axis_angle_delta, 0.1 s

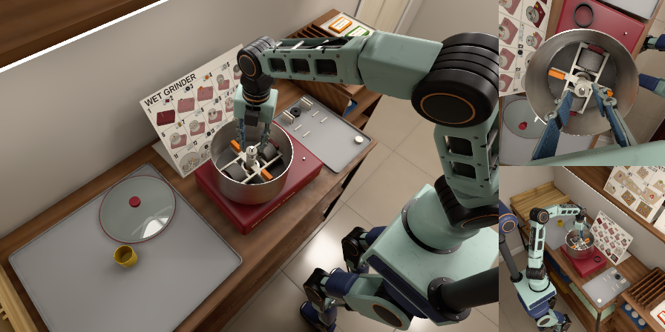R 503 172 254, -1 0 -100, -83 -56 1, 44. Base. Camera 158 552 926, 37 -40 -84, -69 -72 4

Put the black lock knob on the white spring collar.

position: 0.6 -1.7 1.9; rotation: 0.00 -0.01 1.00 3.3; gripper: 4.7
base: 0.0 0.0 0.0
